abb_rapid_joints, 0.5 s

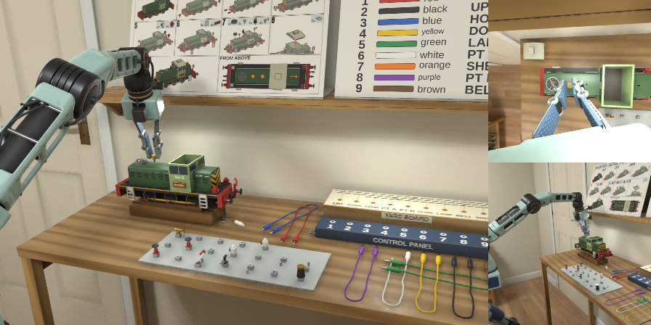R joints 7 53 34 46 -26 67 2, 763 104 992, 32 11 -94, 26 -96 -3, 13. Torso joints 273. Base. Camera -379 -660 1376, 88 37 -31, 38 -93 -5
MoveAbsJ [6.8,52.6,34.1,46.2,-25.7,67.1,2.0], vmax, fine, tool0;
g_MoveTo 13.3;
Set_torso [272.6];
Set_base [0.0,0.0,0.0];

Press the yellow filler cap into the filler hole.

MoveAbsJ [6.1,52.2,33.1,47.6,-26.7,65.8,3.3], vmax, fine, tool0;
g_MoveTo 0.0;
Set_base [0.2,0.0,0.0];
